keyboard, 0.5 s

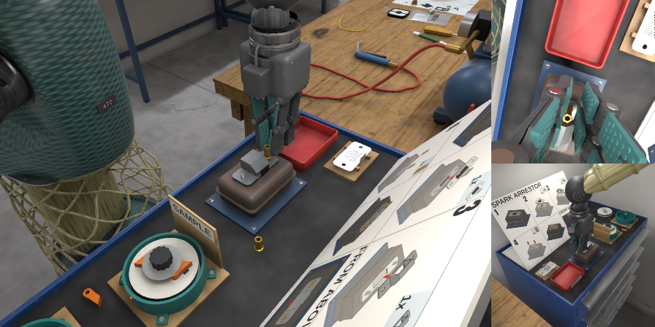R 27 346 447, 1 100 0, 77 -1 -64, 14. Camera 438, -4 67 74, 100 5 0

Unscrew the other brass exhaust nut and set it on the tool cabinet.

> d7 r1 s11 e37 x14
